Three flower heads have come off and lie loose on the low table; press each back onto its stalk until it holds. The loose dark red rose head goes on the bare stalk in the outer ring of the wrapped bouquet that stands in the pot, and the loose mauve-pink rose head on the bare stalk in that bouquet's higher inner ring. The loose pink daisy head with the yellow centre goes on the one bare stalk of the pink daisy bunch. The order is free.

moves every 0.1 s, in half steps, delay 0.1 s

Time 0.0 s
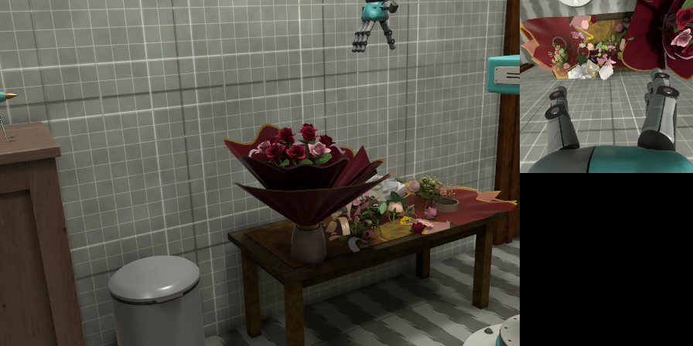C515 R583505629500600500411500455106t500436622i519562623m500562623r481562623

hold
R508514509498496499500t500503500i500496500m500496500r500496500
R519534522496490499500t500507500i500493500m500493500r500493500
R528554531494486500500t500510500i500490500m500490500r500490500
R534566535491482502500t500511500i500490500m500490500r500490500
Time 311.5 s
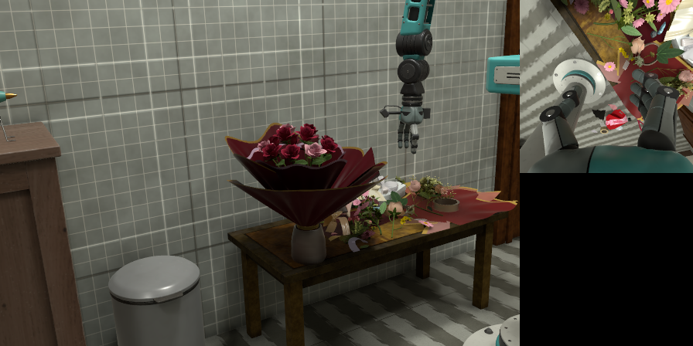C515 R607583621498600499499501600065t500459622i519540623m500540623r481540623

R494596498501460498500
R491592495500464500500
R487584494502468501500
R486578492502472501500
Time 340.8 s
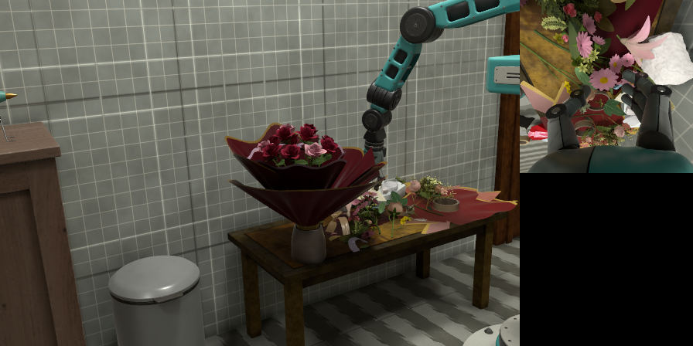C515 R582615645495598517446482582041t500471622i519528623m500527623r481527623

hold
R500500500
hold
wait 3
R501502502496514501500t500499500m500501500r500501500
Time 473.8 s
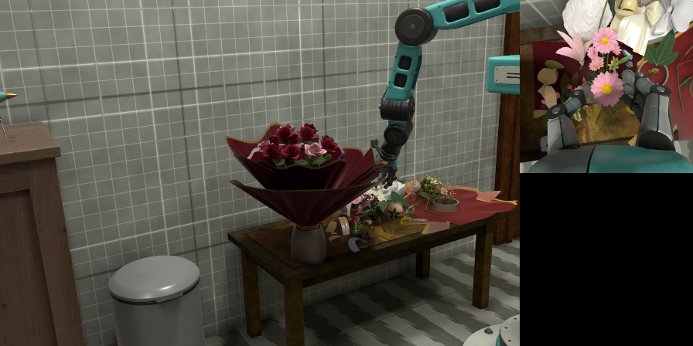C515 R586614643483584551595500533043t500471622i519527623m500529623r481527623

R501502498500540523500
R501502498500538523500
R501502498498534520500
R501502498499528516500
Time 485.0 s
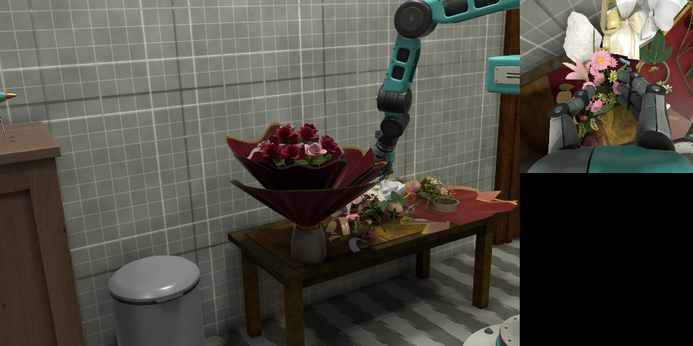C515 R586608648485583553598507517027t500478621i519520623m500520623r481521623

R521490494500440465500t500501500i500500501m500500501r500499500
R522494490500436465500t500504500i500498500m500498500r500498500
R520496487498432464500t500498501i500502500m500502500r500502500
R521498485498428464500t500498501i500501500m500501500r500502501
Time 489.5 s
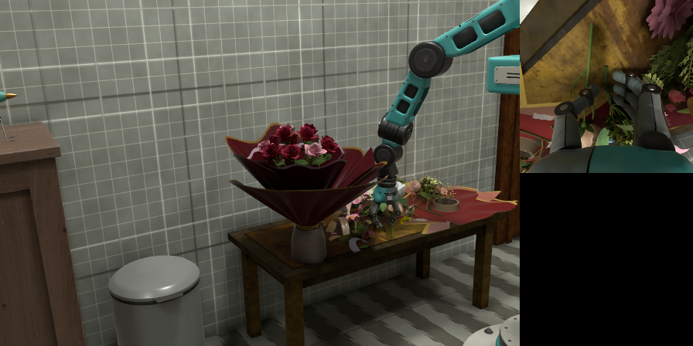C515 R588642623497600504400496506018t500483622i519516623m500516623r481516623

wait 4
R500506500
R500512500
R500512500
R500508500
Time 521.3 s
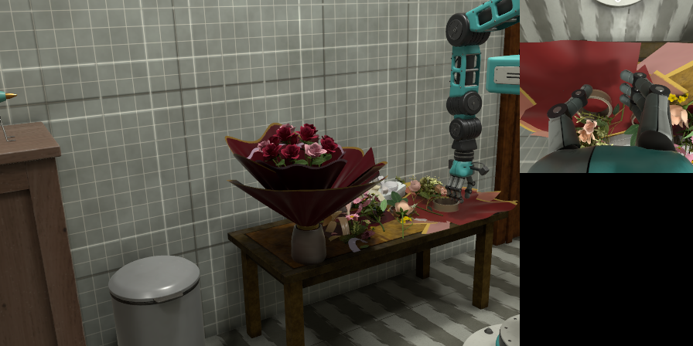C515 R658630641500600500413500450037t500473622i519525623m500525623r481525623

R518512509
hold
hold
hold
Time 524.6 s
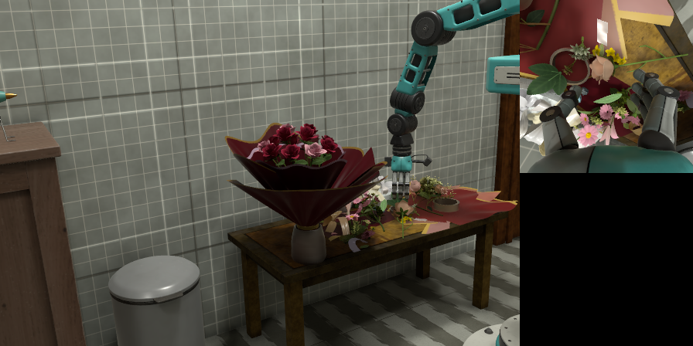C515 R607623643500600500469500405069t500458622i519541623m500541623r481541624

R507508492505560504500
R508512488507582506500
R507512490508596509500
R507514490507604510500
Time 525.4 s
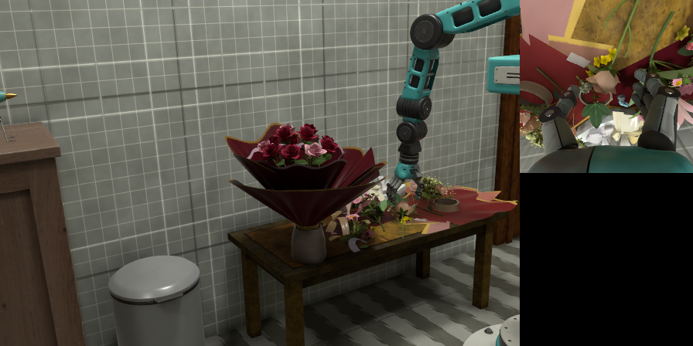C515 R609628640495599511400496492073t500455622i519543623m500543623r481543624

R500512500502538507500
R498506499501518504500
R500502500
hold
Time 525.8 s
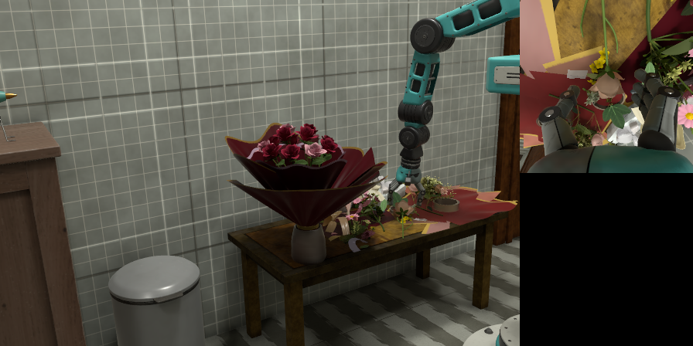C515 R610630640493599515404490526073t500455622i519543623m500543623r481543624

hold
hold
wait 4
R495518509498500493500
R491536516497502489500
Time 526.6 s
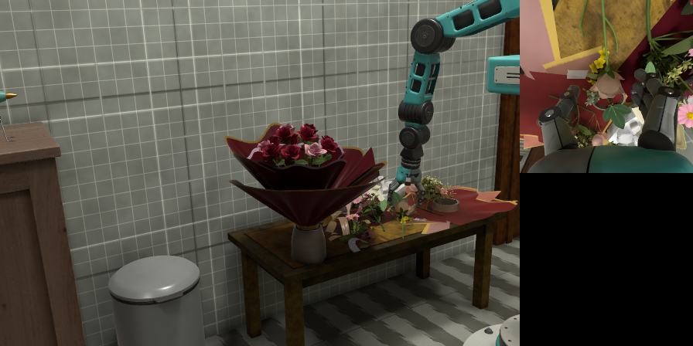C515 R610630640493599515404490526073t500455622i519543623m500543623r481543624

R494540513498502493500
R498534508
R499520504
R500506500
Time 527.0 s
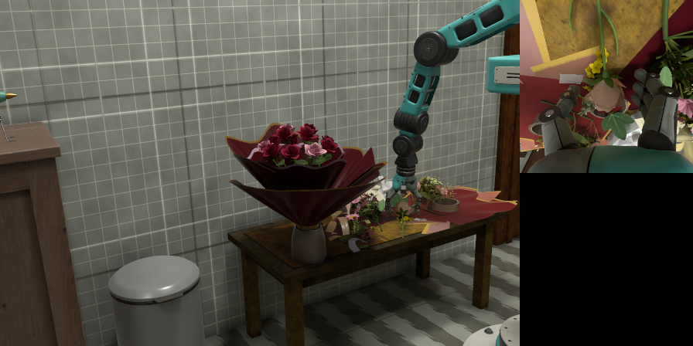C515 R608638643499599513404495527073t500455622i519543623m500543623r481543624

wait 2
Rt500503500i500499500m500499500
Rt500507500i500496500m500495500r500496500
Rt500510500i500492500m500492500r500493500
Rt500511500i500489500m500489500r500490500
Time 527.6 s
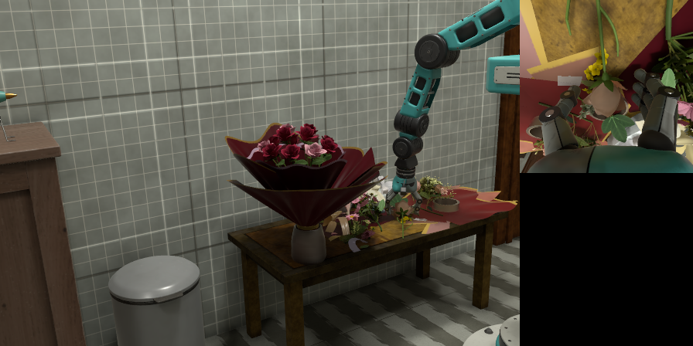C515 R608639643498599513404495527070t500457622i519542623m500542623r481543624

Ri500489500m500489500r500489500
Rt500506500i500496500m500495500r500496500
Rt500493500i500496500m500500499r500495500
Rt500495500i500499500m500499500r500500499
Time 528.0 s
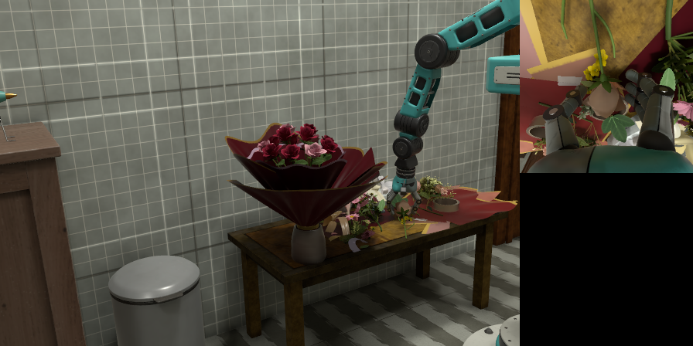C515 R608639643498599513404495527052t500466622i519532624m500532623r481532624

Rt500503499i500494499m500493499r500494499
Rt500510499i500493499m500491500r500493499
Rt500500499i500499500m500499500r500499500
Rt500501500i500500501m500499500r500500501
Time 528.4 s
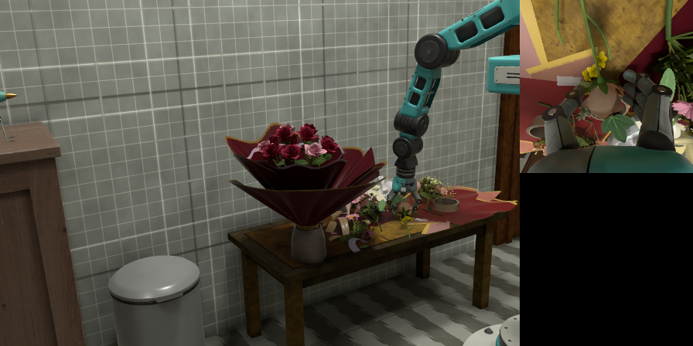C515 R608639643498599513404495527049t500465622i519527623m500529623r481528623

Rt500504500i500499500m500497500r500498500
Rt500509499i500496499m500495499r500496499
Rt500510499m500495499r500495499
Rt500510498i500495499m500493499r500494499
Rt500508499i500497500
Rt500507499m500494499r500495499
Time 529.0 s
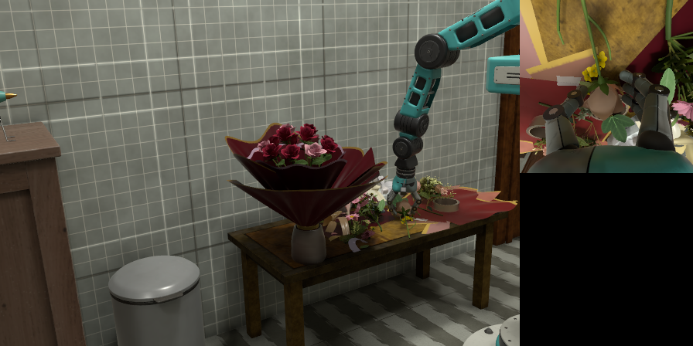C515 R608639643498599513404495527047t500467622i519523622m500529623r481528623

Rt500504500i500501501m500495500r500496500
Rt500503500m500496500
Rt500502500i500502500m500497500r500497500
Rt500502500i500502500
Rt500502500r500498500
Rm500496499r500497499
R500492500504500499500t500504499
R500484500509500496500t500505499i500499500r500496499
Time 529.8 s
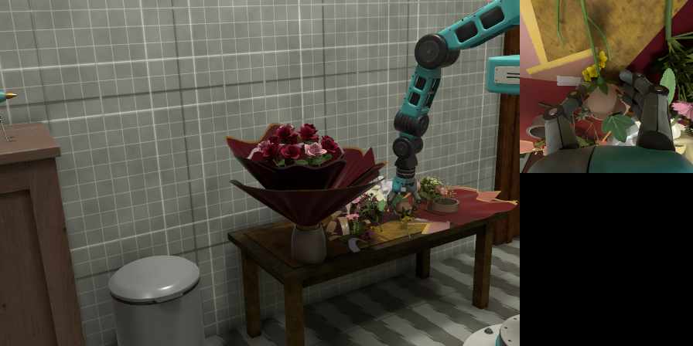C515 R609639643499599514404495527048t500466622i519524623m500528623r481528623

R499476498514500494500t500507500m500496500
R498474493516498494500t500507500
R497482495511498497500
R499496498504500499500t500505499m500495499
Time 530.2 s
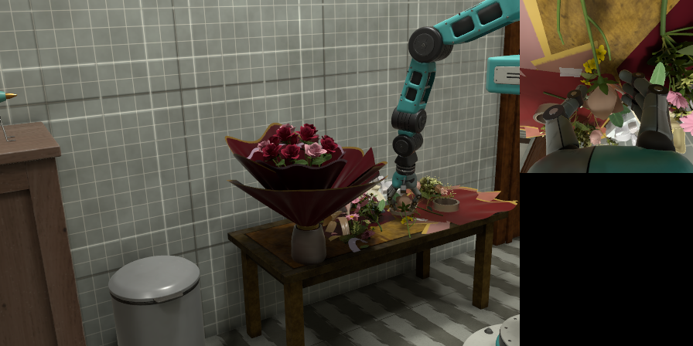C515 R608634642501597524403495525047t500466622i519524623m500529623r481528623

R500500500t500504499m500496499r500497500
R500500500t500503499i500501500
Rt500503500m500497500
hold
Rt500504500
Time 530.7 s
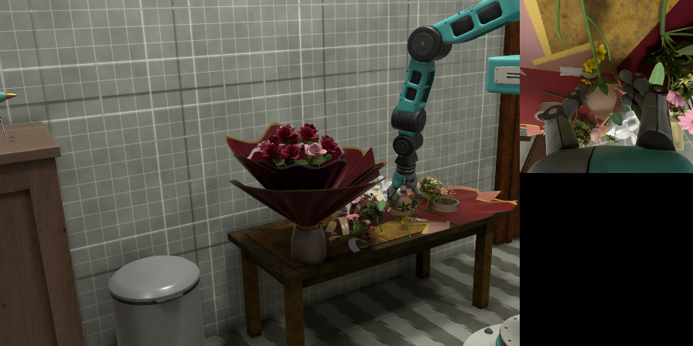C515 R608634642502597525403495526048t500466622i519524623m500528624r481528623

Rt500505500i500499500m500496499
hold
R500500500500502500500
R506496495504512499500
R511490491507522498500
R516490488504530499500i500501500
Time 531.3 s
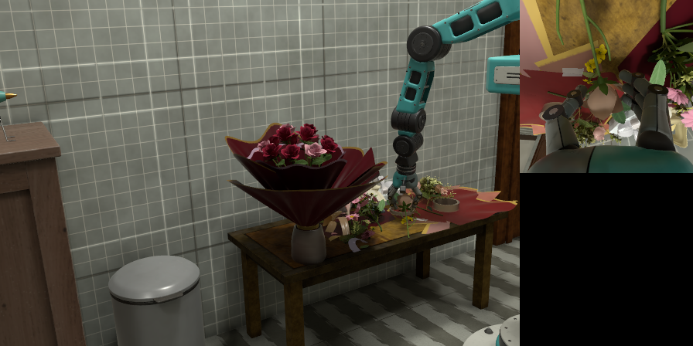C515 R609633641504596527405495531047t500466622i519523623m500528623r481528623

R520494487502536499500t500504500
R521498485502538499500
R521498485502538499500
R529498486501536498500
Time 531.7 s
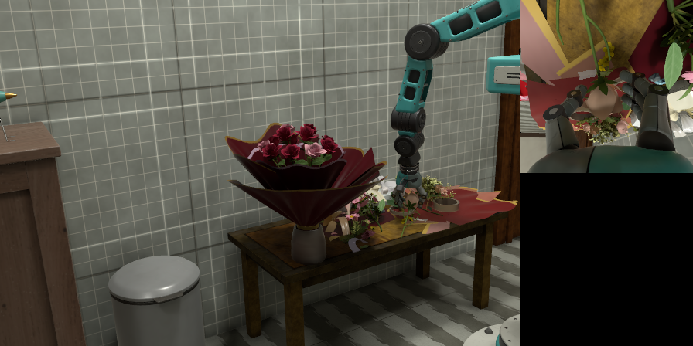C515 R613632638512596527417494556047t500466622i519524623m500528623r481528623

R536498483500534500500t500506499i500499500
R539500482500534500500m500496499r500496500
R540500485500532500500
R546502491500528500500
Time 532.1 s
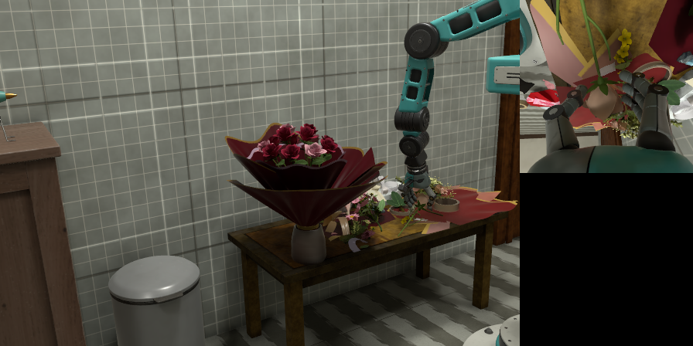C515 R622631635519595523435494576047t500466622i519524623m500528623r481528623

R551502496500524500500t500504500r500497500
R552502499498520501500t500503500i500501500m500497500
R554502499498520501500t500502500r500498500
R557504506499516502500
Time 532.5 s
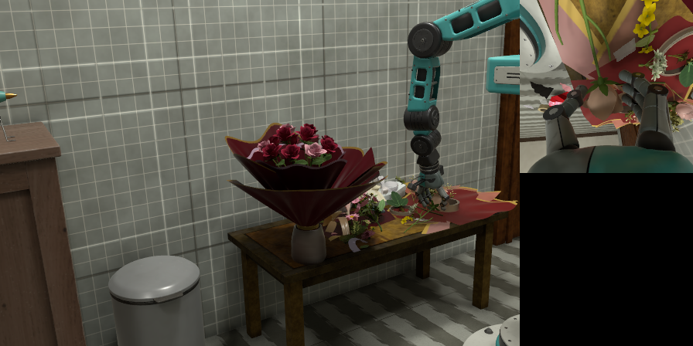C515 R633632634522596519450495586047t500466622i519524623m500529623r481528624

R558506515499510502500r500497499
R558506517497508503500t500504499m500496499
R558506517497510503500
R551508517497508503500t500505500i500499500
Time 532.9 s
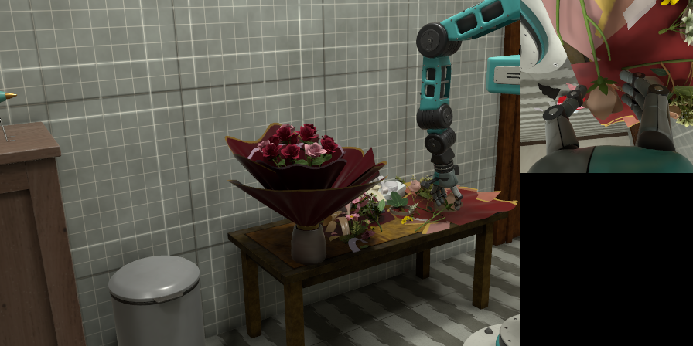C515 R646633637521596515458495591047t500466622i519524623m500528623r481528623

R546510515496504505500t500506500r500497500
R543508517496504505500
R543508517496504505500
R539510516498504506500t500504500
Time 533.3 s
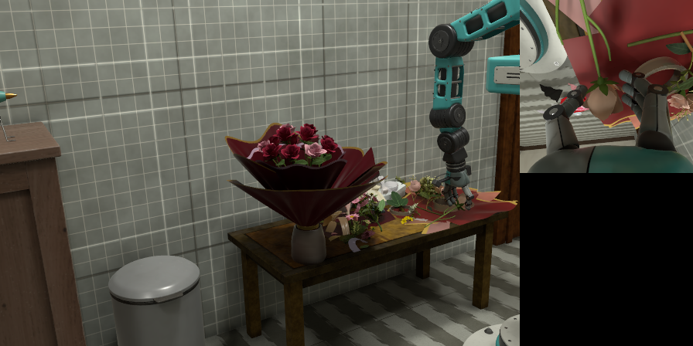C515 R656635641519598512462496592047t500466622i519523623m500528623r481528623

R532512513498502508500i500501500r500497500
R516508509t500503500m500497500
hold
R500500500t500503499
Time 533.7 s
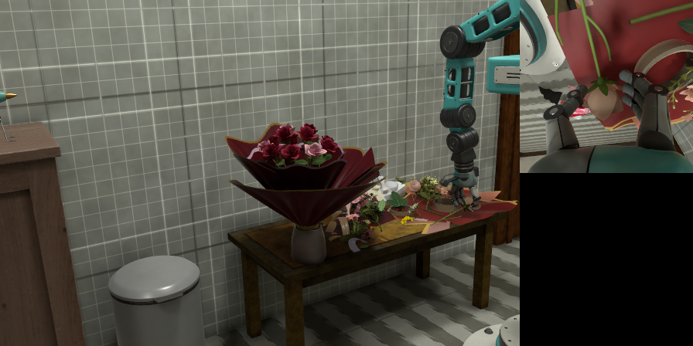C515 R662637643515598510463496593047t500466622i519524623m500528623r481528624

hold
Rm500496499
Rt500504499
hold
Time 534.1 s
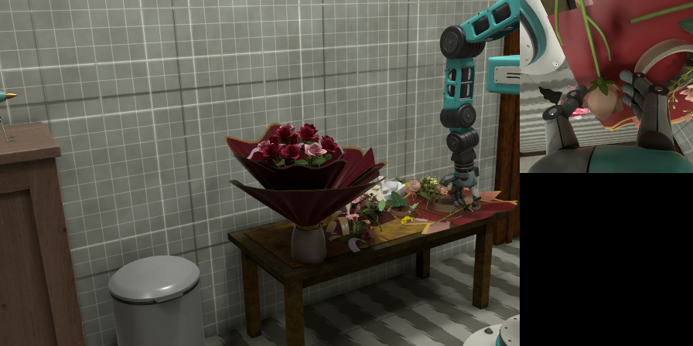C515 R662637643515598510463496593047t500466622i519524623m500528623r481528624

Rt500505500r500497499
hold
hold
R500504500497504503500
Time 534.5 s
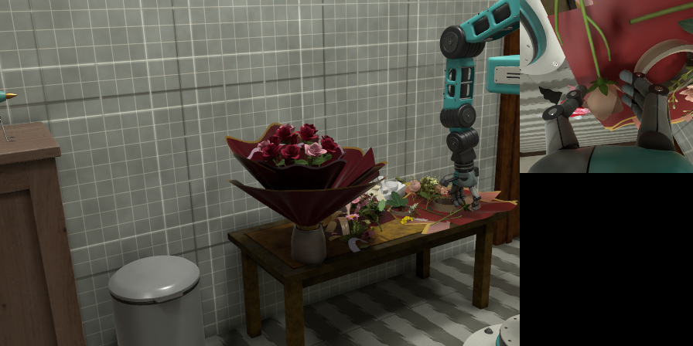C515 R662637643515598510463496593047t500466622i519524623m500528623r481528623

R499510502493510508500
R499512502496508507500
R500510500
R500506500499500502500
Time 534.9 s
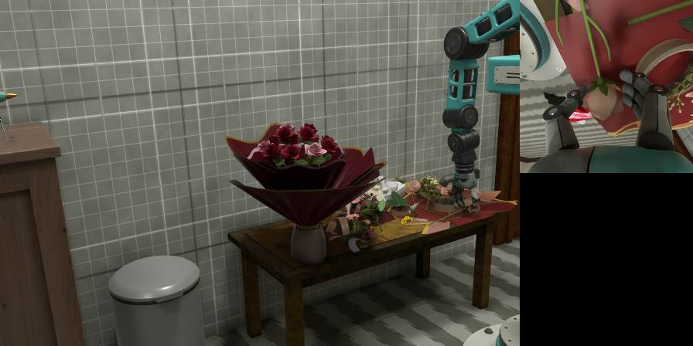C515 R661639643511599507468497595047t500466622i519524623m500528623r481528623

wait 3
Rt500503500m500498500r500498500
Rt500501500m500499500r500499500
Rt500499500m500501500r500501500
Ri500501500
Rt500499500i500502500m500502500r500502500
Rt500499500i500503500r500502500
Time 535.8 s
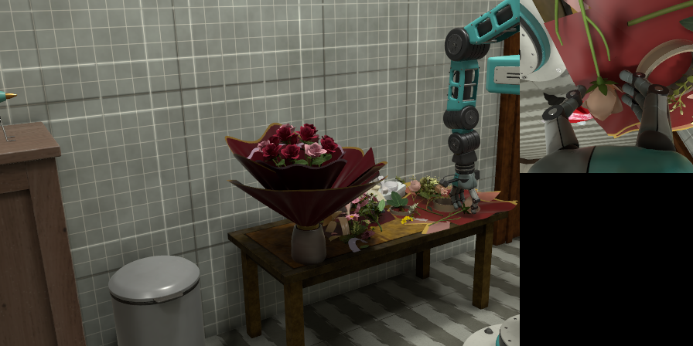C515 R661639643511599507468497595049t500465622i519524623m500529623r481528623

Rt500495500i500505500m500504500r500504500
Rt500492500i500511500m500509500r500510500
Rt500492500i500513500m500510500r500510500
Rt500495500i500511500r500508500
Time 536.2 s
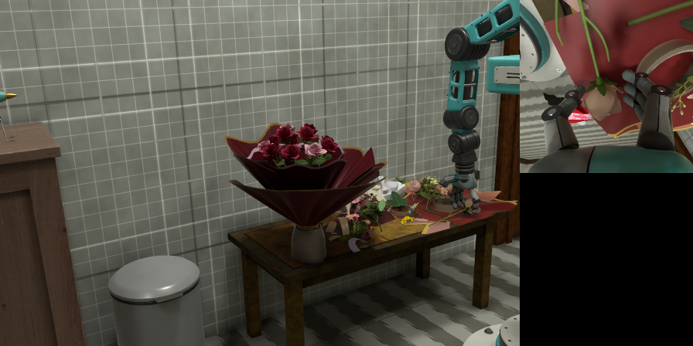C515 R661639643511599507468497595056t500461622i519529623m500532623r481532623

Rt500499500
hold
hold
hold
R499480498
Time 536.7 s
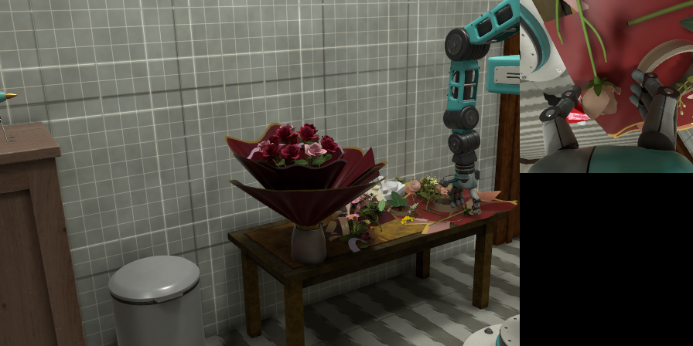C515 R661639643511599507468497595067t500457622i519540623m500540623r481540623

R497460497
R493442496
R489432495498498499500
R472440490498488499500
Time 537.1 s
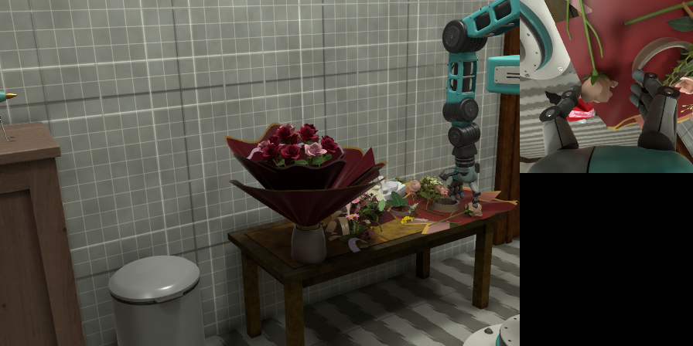C515 R661631643510599507468497595067t500457622i519540623m500540623r481540623

R452456480496474501500
R433462474494464500500
R419464472494458500500
R401466467493452502500
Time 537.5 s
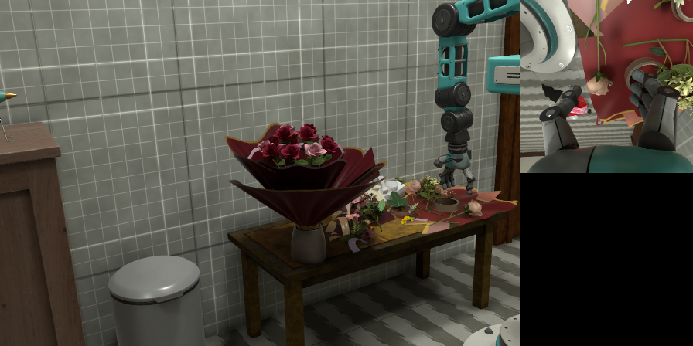C515 R651620639509599506452499588067t500457622i519540623m500540623r481540623

R394470465493450502500
R390480464493448502500
R385486465493446504500
R387492467494446505500
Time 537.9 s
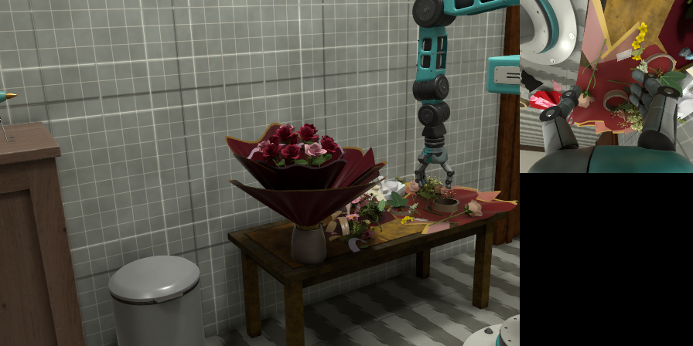C515 R628614631506600504422502563067t500457622i519540623m500540623r481540623

R398498470494448505500
R408504471495450503500
R426508476497456503500
R442512479497462503500
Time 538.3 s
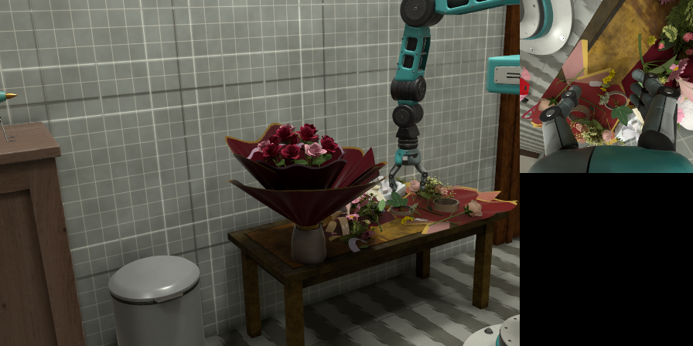C515 R605613623503600501404502527067t500457622i519540623m500540623r481540623

R457512483497470503500
R478506491499484504500
R494502498
R500500500500500500500
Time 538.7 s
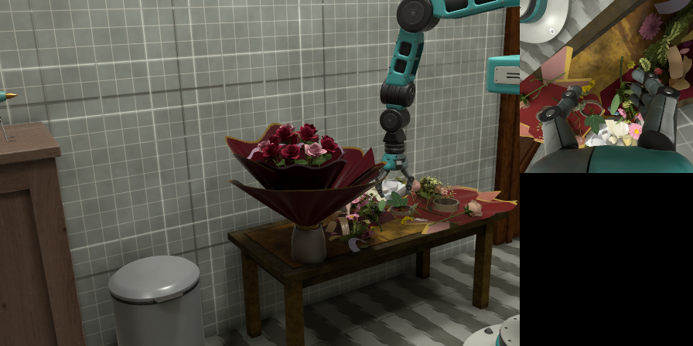C515 R595615620500600500400500505067t500457622i519540623m500540623r481540623

hold
Rt500501500
Rt500512503i500496502m500496502r500496502
Rt500532505i500487506m500486507r500486506
Rt500551500i500476508m500473507r500473506
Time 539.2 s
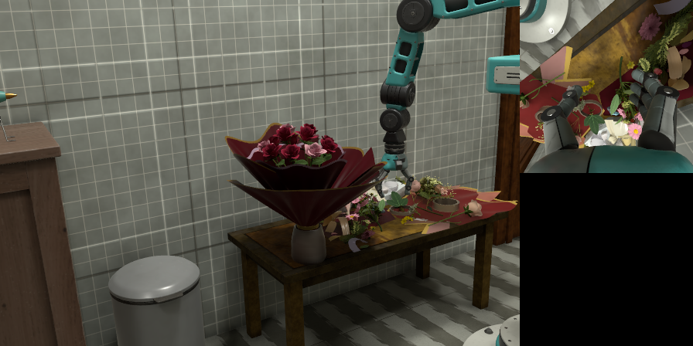C515 R595615620500600500400500505062t500461623i519539624m500539624r481539624

Rt500564488i500474506m500475506r500475506
Rt500554483i500478502m500480502r500480503
Rt500538482i500488500
Ri500496500m500493500r500496500
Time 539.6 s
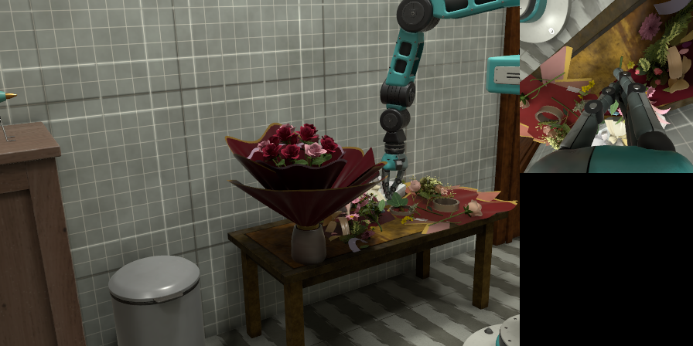C515 R595615620500600500400500505000t500514622i519514631m500522632r481515631

Rt500517488i500496500m500490500r500494499
Rt500514489i500495500m500489500
Rt500512490m500489500
Rt500511490m500487500
